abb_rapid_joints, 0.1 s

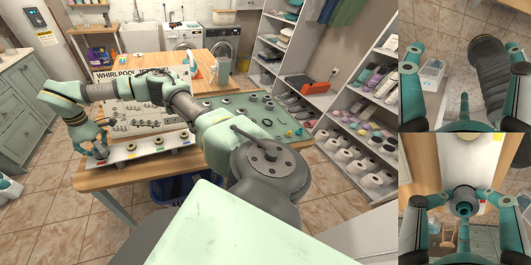R joints 86 31 -86 79 -130 111 80, 582 -196 86, 0 0 -100, -37 93 0, 44, tips 0 -30 146, 26 14 146, -26 16 146. L joints 110 25 -91 95 -110 117 -58, 483 88 261, 0 0 -100, 0 -100 0, 142, tips 0 82 147, 71 -41 147, -71 -41 147. Torso joints 380. Base. Head -59 45. Camera 68 -71 557, 36 -61 -71, -86 -51 0
T_ROB_R: MoveAbsJ [85.9,31.1,-86.2,79.0,-130.0,110.9,79.9], vmax, fine, tool0;
T_ROB_R: g_MoveTo 44.4;
T_ROB_R: Set_thumb [0.0,-30.3,146.0];
T_ROB_R: Set_index [26.2,14.3,146.2];
T_ROB_R: Set_middle [-26.1,15.7,146.1];
T_ROB_L: MoveAbsJ [110.4,24.6,-91.1,95.5,-110.4,117.5,-57.8], vmax, fine, tool0;
T_ROB_L: g_MoveTo 142.1;
T_ROB_L: Set_thumb [0.0,82.0,146.6];
T_ROB_L: Set_index [71.1,-41.0,146.5];
T_ROB_L: Set_middle [-71.1,-41.0,146.5];
Set_torso [380.0];
Set_base [0.0,0.0,0.0];
Set_head [-59.2,45.0];

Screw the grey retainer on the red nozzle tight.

T_ROB_R: MoveAbsJ [85.0,31.0,-84.5,78.7,-131.6,112.4,90.9], vmax, fine, tool0;
T_ROB_R: g_MoveTo 29.6;
T_ROB_R: Set_thumb [0.0,-16.6,140.9];
T_ROB_R: Set_index [7.2,6.3,138.2];
T_ROB_R: Set_middle [-10.4,3.1,139.1];
Set_base [0.0,0.1,0.0];
